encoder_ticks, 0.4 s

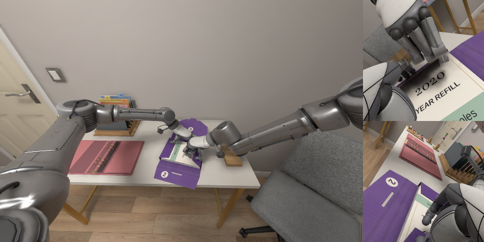R joints 102 39 -124 109 16 1 77, 539 59 46, 1 8 -100, 11 99 8, 10, tips 17 32 122, 18 70 124, 6 47 80, -11 43 71. L joints 73 55 -79 100 113 -47 -46, 620 118 17, 0 -4 -100, 4 100 -4, 104, tips 6 38 115, 25 -142 112, 7 -142 112, -11 -143 108. Torso joints 641. Base. Camera 142 22 556, 79 19 -58, 24 -97 0
3210,2492,636,3289,2229,2063,2923,10,17,32,122,18,70,124,6,47,80,-11,43,71,2879,2673,1150,3186,3331,1518,1528,104,6,38,115,25,-142,112,7,-142,112,-11,-143,108,641,0,0,2048

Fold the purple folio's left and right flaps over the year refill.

3271,2401,551,3237,2261,2105,2942,10,16,32,122,17,70,124,6,47,80,-11,44,71,2869,2674,1158,3182,3340,1523,1513,104,6,40,114,24,-142,112,7,-142,113,-11,-143,108,640,0,0,2048
